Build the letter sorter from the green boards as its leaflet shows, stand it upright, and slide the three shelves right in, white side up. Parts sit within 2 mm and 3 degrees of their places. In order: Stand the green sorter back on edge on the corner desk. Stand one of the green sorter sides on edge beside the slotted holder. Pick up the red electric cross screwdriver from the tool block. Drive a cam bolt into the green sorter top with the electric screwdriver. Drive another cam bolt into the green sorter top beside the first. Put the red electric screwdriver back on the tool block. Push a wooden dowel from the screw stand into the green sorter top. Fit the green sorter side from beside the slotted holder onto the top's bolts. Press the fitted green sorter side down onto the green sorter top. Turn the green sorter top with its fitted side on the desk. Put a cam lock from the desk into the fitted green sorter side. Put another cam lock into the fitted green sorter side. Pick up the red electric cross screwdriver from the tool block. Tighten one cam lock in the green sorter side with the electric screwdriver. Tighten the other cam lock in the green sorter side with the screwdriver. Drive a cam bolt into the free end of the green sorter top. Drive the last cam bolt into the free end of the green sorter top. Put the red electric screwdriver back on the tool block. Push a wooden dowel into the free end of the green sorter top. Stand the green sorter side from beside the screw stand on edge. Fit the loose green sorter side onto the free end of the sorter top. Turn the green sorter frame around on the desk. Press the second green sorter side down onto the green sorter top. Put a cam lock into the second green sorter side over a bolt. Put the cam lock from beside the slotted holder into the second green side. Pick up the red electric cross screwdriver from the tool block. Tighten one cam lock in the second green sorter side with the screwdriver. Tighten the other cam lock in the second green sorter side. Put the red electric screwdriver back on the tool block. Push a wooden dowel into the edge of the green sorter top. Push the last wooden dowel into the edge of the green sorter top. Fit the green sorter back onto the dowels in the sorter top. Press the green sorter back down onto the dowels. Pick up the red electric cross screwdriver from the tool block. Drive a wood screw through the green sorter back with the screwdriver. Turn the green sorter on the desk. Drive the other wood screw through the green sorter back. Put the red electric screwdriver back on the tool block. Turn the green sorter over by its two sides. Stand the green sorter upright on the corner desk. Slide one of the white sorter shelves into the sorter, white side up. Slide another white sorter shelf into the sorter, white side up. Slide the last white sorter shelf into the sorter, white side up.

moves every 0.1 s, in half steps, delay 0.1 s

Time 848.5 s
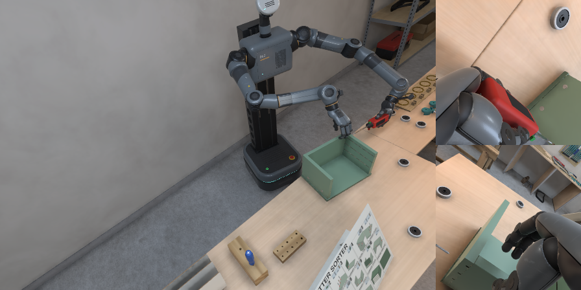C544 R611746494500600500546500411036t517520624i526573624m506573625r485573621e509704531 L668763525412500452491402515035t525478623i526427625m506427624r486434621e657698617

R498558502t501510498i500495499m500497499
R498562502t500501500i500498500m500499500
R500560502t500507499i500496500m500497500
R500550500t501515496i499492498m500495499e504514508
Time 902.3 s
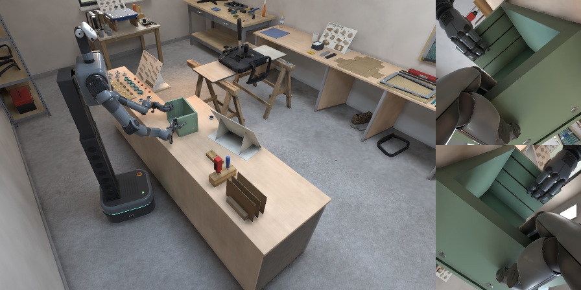C542 R433829682588499548452501588015t517533623i525564625m506565624r486564621e363765586 L400830741588498547453499588015t517467623i525436625m506436625r486436621e280776714

Rt500495500i500505500m500505500r500505500 Lt500505500i500495500m500495500r500495500
Rt500486500i501510500m500510500r499510500 Lt500514500i501490500m500490500r499490500
Rt500488500 Lt500514500i501489500m500490500r499489500
Ri500504500m500504500r500505500 Li501494500m500494500r499494500
Rt500498500r500500501 Lt500504500
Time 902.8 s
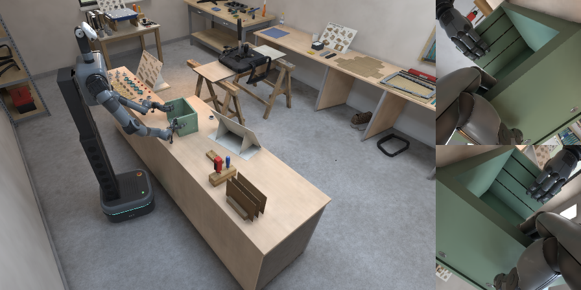C542 R433829682588499548452501588034t517523624i526573625m506573624r485573621e363765586 L400830741588498547453499588035t517478623i526427625m506427625r485427621e280776714

Rm500499500r500499500
Rr500499500
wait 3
R498500500 L498500500
R484504492500500502500 L486506494498500502500
R464510480498500504500 L470514486
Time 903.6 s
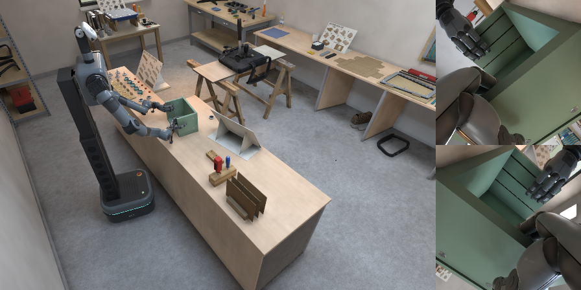C542 R433829682588499548452500588036t517521624i526573625m506573624r485573621e363765586 L400830741588498547453499588041t517482623i526425625m506425625r485425621e280776714

R442508469 L452510475
R430500461500500498500 L438500467500500500500
R441492453496494492500 L432488465498498502500
R461488450490484482500 L440470469496496502500
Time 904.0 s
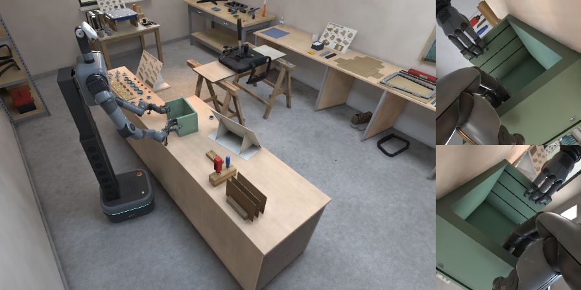C542 R420831675588500548452501588036t517521624i526573625m506573624r485573621e355766573 L388832735588500548452499588041t517482623i526425625m506425625r485425621e267775708

R489486452482474472500e533460454 L462440480490494502500
R511482454476464464500e554450465 L486410490486490504500
R525476454474460458500e560444471 L500394496484486504500
R527478454474460458500 L502392500482486504500
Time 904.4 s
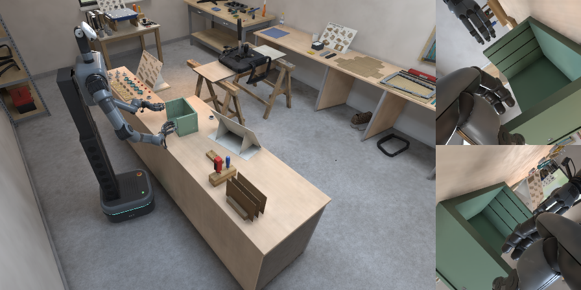C542 R418827665574490566438526574036t517521624i526573625m506573624r485573621e364756564 L381817731585507553447505585041t517482623i526425625m506425625r485425621e252770703

R529474454474460458500 L500388500482488504500
R529472454474460458500 L500390498484488504500
R531472454472460458500 L502390498484486504500
R533472454472460458500 L504388500482486504500
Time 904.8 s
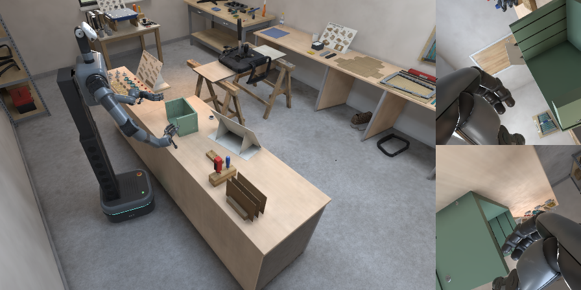C542 R423821655547485587434559546036t517521624i526573625m506573624r485573621e374743560 L381793731579518559438514578041t517482623i526425625m506425625r485425621e245766702

R533470454474460458500 L504388500482488504500
R530470456474460458500 L504392500482488504500
R530468458472460458500 L514392506482486504500
R528468458472460460500 L528396512480484504500e556528527
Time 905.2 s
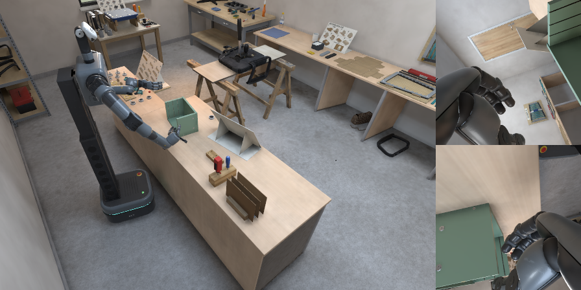C542 R428815646515494599449585513036t517521624i526573625m506573624r485573621e381731559 L382769731571530563430522568041t517482623i526425625m506425625r485425621e246766708

R530470458474460460500 L550412523478482506500e594540527
R530470458474460458500 L572432531476482508500e626542531
R530468460472460458500 L588454537478484508500e640534528
R528466462472462460500 L596476541480486506500
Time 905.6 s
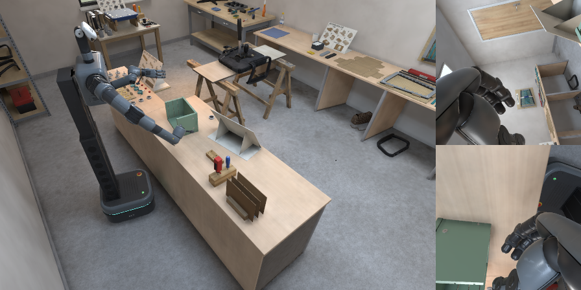C542 R432809637489511599475596487036t517521624i526573625m506573624r485573621e385721558 L392753736563542566422528556041t517482623i526425625m506425625r485425621e263773713

R526466462474462460500 L598490545482486504500
R524466460474460458500e508442498 L598496545482486504500e618492527
R524466460474460458500 L598500545482488506500e608478541
R524466462474460460500 L599500547482488506500e604470531
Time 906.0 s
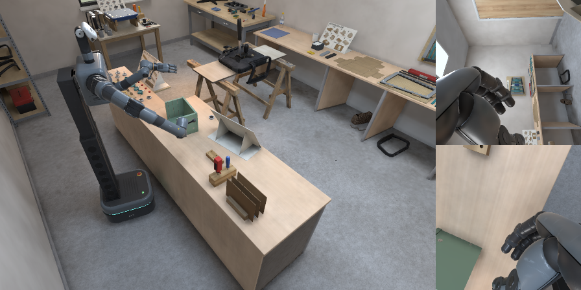C542 R438803628470537588513593465036t517521624i526573625m506573624r485573621e387709557 L413750745554554565416532543041t517482623i526425625m506425625r485425621e292775719

R522468464472462460500 L602500543482488504500e602464525
R522466464472462458500 L602500533482486504500e596456527
R520466462474460460500 L586500525476482508500e590454517
R520466462474460460500 L564498517468476510500e580452509
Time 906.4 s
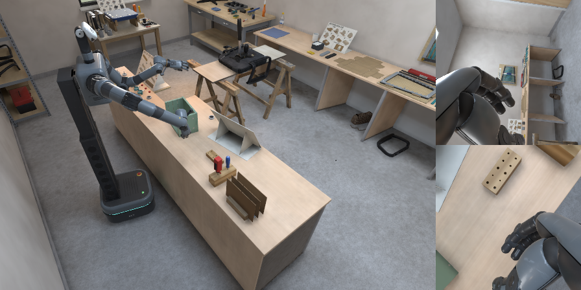C542 R443797619463564567552574458036t517521624i526573625m506573624r485573621e386698556 L435750754545565561411534530041t517482623i526425625m506425625r485425621e314767726

R518468462472460460500 L548498509462472512500e570450511
R518468464474462460500 L540498504458470512500e564448509
R516470464474462458500 L536500506458468512500e562444505
R516470464472462458500 L536498506456468512500e560438505
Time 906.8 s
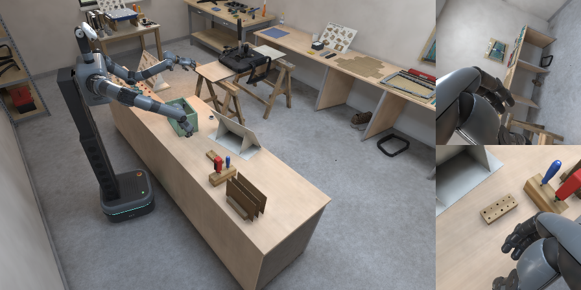C542 R447790610471586542583545466036t517521624i526573625m506573624r485573621e382689553 L446750756527584547405530501041t517482623i526425625m506425625r485425621e331755728

R516470464472462460500 L536498504456468514500e560434497
R516470462474462460500 L536498502458468514500e556428499
R516472464474462462500 L534498500460470512500e550426497
R514476466476464464500 L530496502464472510500
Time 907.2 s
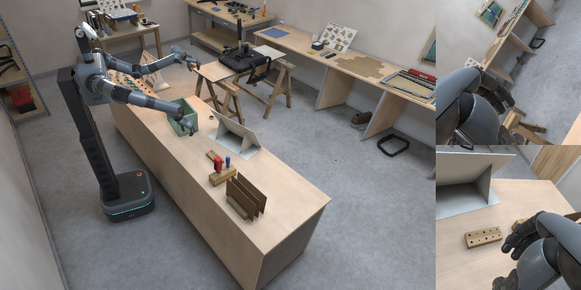C542 R452783600496599515599506491036t517521624i526573625m506573624r485573621e375682547 L455750756507598517407513466041t517482623i526425625m506425625r485425621e347736728

R510482474482474472500 L522498498472480508500
R506488482486482480500 L514500498482488504500
R502494490 L506500500492494502500
R500496498498498498500 L502500502498498500500
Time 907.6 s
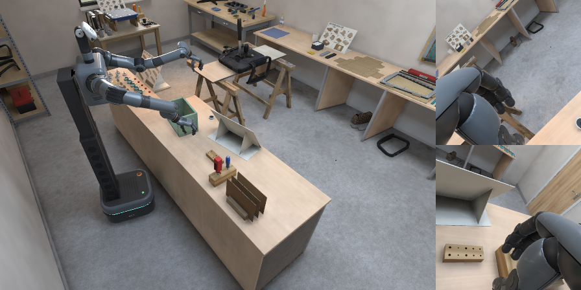C542 R455780594513599503599487510036t517521624i526573625m506573624r485573621e371682545 L459750755501600499412500452041t517482623i526425625m506425625r485425621e353726725

hold
R500500500
hold
hold
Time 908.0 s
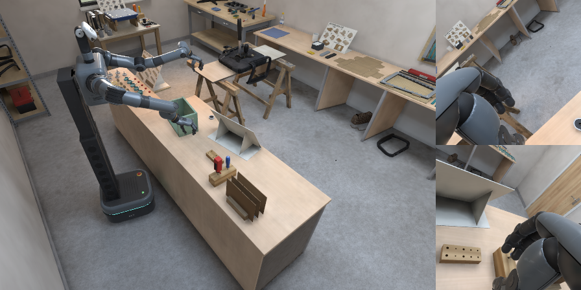C542 R455780594513599503599487510036t517521624i526573625m506573624r485573621e371682544 L459750755501600499412500452041t517482623i526425625m506425625r485425621e353726725

hold
R500502500
hold
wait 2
B500500502
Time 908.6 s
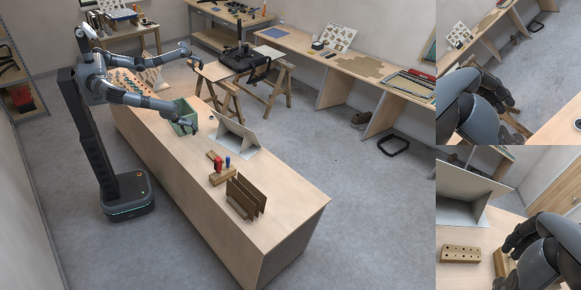C542 R455780594513599503599487510036t517521624i526573625m506573624r485573621e371682545 L459750755501600499412500452041t517482623i526425625m506425625r485425621e353726725

B500500510
B500500523
R500498504 L498500504 B500500537
B500500548
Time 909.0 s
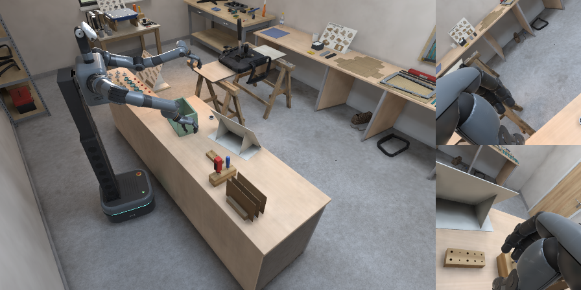C542 R457780601513599504598487514036t517521624i526573625m506573624r485573621e374682547 L454749762501600499414501448041t517482623i526425625m506425625r485425621e350726727

R500498508 L496502508 B500500557
L496500506 B500500564
B500500569
L498498500 B500500573
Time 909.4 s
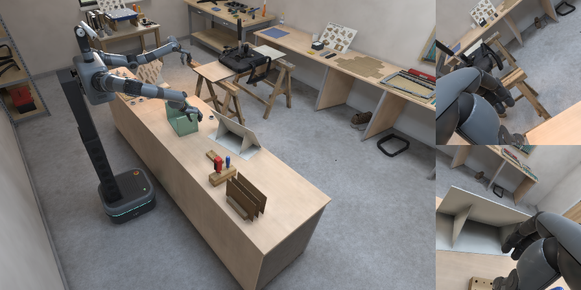C542 R462780633512599506594487531036t517521624i526573625m506573624r485573621e389682563 L429750791501600499425500434041t517482623i526425625m506425625r485425621e335727737

R498498500 B500500576
B500500576
B500500574
B500500570
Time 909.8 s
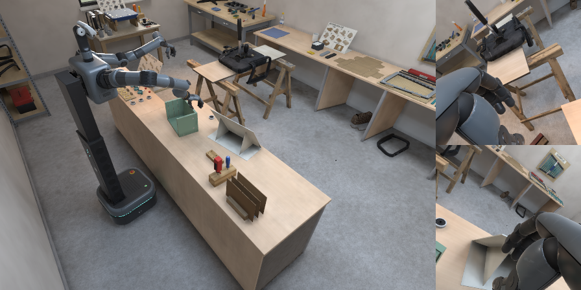C542 R459780678510599509583487554036t517521624i526573625m506573624r485573621e407682595 L387750822502600499444500417041t517482623i526425625m506425625r485425621e307727746

B500500564
B500500555
R502500496 L502496496 B500500546
R502500496 L504498496 B500500534
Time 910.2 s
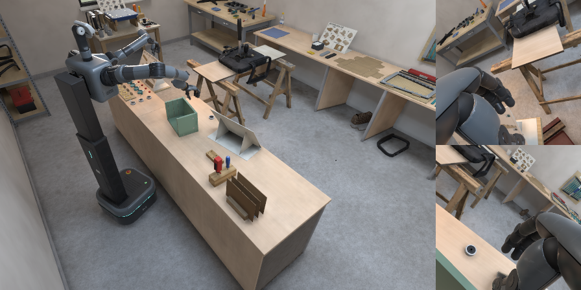C542 R450780707509599510572487568036t517521624i526573625m506573624r485573621e414682617 L354750837502600500460500409041t517482623i526425625m506425625r485425621e288727748

B500500522
R502500496 B500500509
R502500494 L504498496 B493500501
L504498496 B480500498
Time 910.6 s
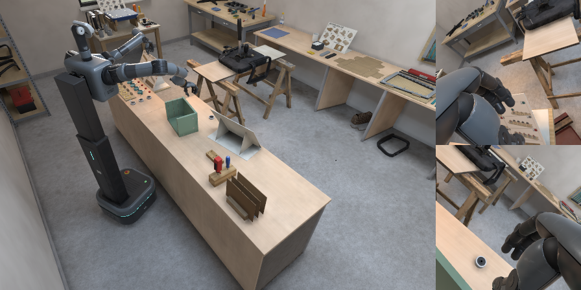C542 R447780714508599511569487571036t517521624i526573625m506573624r485573621e415682622 L346750840502600500463500407041t517482623i526425625m506425625r485425621e284727748

R498498492 B466500499
B454500499
B447500499
B446500498
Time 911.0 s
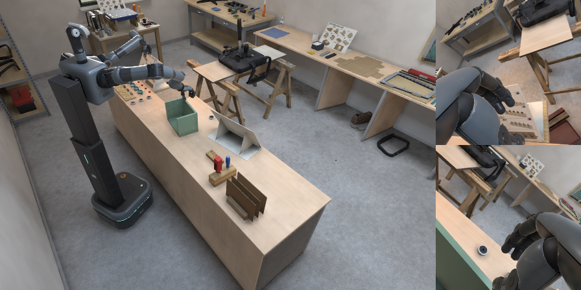C542 R439781696508599510570487571036t517521624i526573625m506573624r485573621e405682603 L339751823501600499463500407041t517482623i526425625m506425625r485425621e274728731

R494494492 B451500498
B461500499
B475500500
B491500499
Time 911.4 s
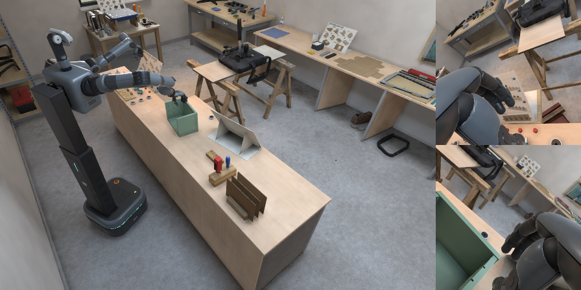C542 R429779678509599512570486570036t517521624i526573625m506573624r485573621e396682588 L329748804502600501463501407041t517482623i526425625m506425625r485425621e267727716

B499500493
B501500482
B501500468
R500496486 L502490488 B500500456
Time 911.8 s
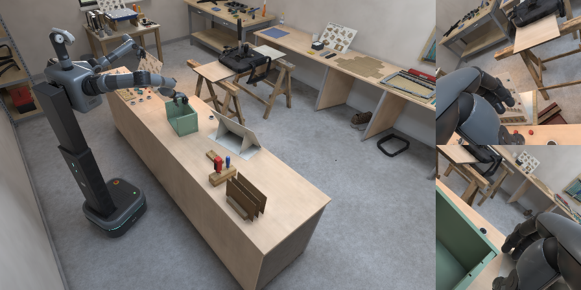C542 R432780675508599510572487568036t517521624i526573625m506573624r485573621e396682585 L336751806502600499460500409041t517482623i526425625m506425625r485425621e269727716

B500500446
L506498494 B500500438
B500500432
R500500502 B500500427
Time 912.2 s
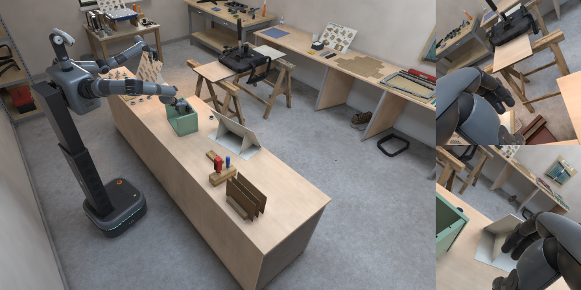C542 R440780645510599509583487555036t517521624i526573625m506573624r485573621e390682566 L369749789502600500445501417041t517482623i526425625m506425625r485425621e286726714

L498500500 B500500424
B500500423
B500500424
B500500426
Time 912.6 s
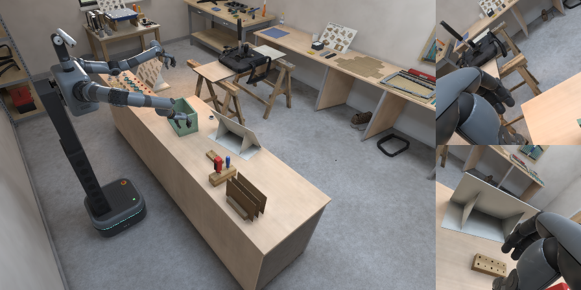C542 R443780600512599506594487532036t517521624i526573625m506573624r485573621e373682533 L412749758501600499425500434041t517482623i526425625m506425625r485425621e315726705

B500500433
B500500441
R498498504 B500500449
R498498504 L496500504 B500500459
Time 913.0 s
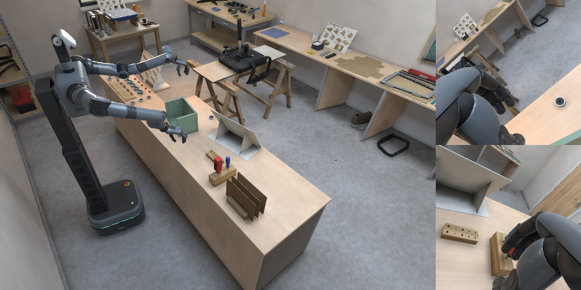C542 R439780570513599504598487515036t517521624i526573625m506573624r485573621e360682518 L435750732501600499415500447041t517482623i526425625m506425625r485425621e328726697

B500500470
R500500504 L498500504 B500500483
R502500506 L498500508
L498502508
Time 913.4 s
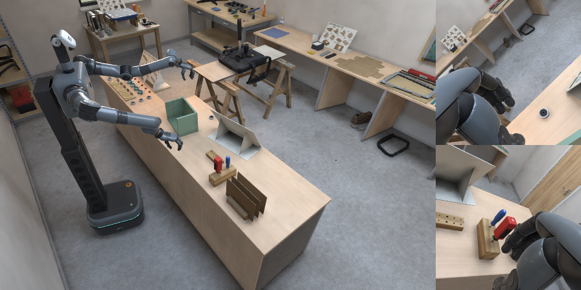C542 R436780557513599503599487507036t517521624i526573625m506573624r485573621e351682510 L443749718501600499411501454041t517482623i526425625m506425625r485425621e336726691

hold
hold
hold
hold
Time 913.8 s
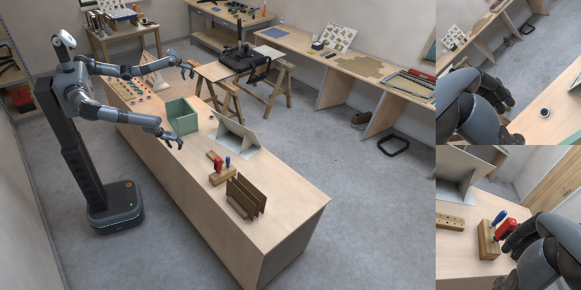C542 R436780558513599503599487508036t517521624i526573625m506573624r485573621e351682511 L443750720501600499411500454041t517482623i526425625m506425625r485425621e336726692

hold
hold
hold
hold
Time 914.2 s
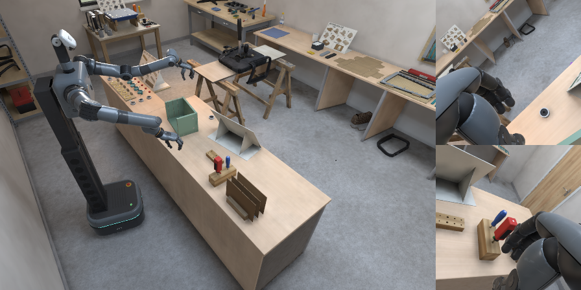C542 R436780558513599503599487508036t517521624i526573625m506573624r485573621e351682510 L443750719501600499411500454041t517482623i526425625m506425625r485425621e336726692

R500506500e500506500 L500506500e500506500
R500516498e500516500 L500516498e500516500
R500526500e500526500 L500526500e500528500
R500534500e498536500 L500534500e500536500
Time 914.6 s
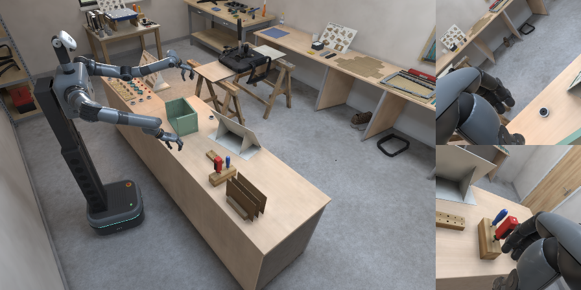C542 R436783558513599503599487508036t517521624i526573625m506573624r485573621e351685511 L443753719501600499411501454041t517482623i526425625m506425625r485425621e336730692

R500544502e500544500 L500544500e500542500
R500552500e504546502 L500550500e498546500
R500550500e504544502 L500552500e498546500
R498548500e502544502 L500548500e498544500
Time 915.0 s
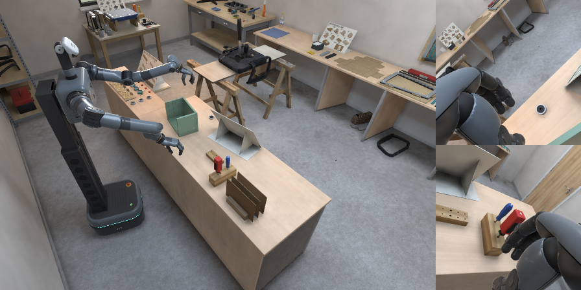C542 R436794558513599503599487508036t517521624i526573625m506573624r485573621e352695511 L443764719501600499411500454041t517482623i526425625m506425625r485425621e336740692

R498542500e500542500 L500540500e500542500
R498542500e500542500 L498540500e500542500
R500538500e500540500 L498536502e500540500
R500538500e500540500 L500540500e500540500
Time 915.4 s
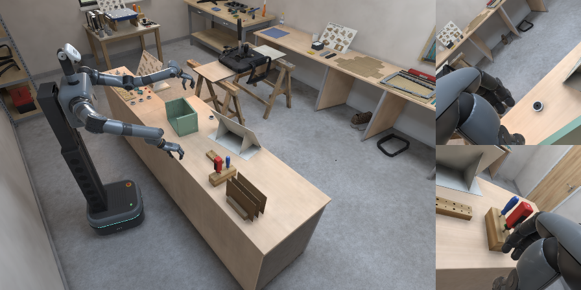C542 R436804558513599503599487508036t517521624i526573625m506573624r485573621e352704511 L443773719501600499411500454041t517482623i526425625m506425625r485425621e336749692

R500538500e498540498 L500540500e500540500
R500536500e498538498 L500536500e500538500
R500540500e500538500 L500538500e500540500
R500542500e500542500 L500542500e500542500
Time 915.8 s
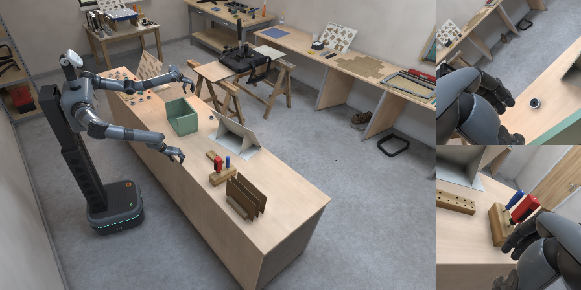C542 R436812558513599503599487508036t517521624i526573625m506573624r485573621e352713511 L443782719501600499411501454041t517482623i526425625m506425625r485425621e336758692

R500542500e500542500 L500542500e500542500
R500540500e500542500 L500540500e500542500
R498542500e500544500 L498542500e500544500
R498542500e498542498 L498542502e500542500
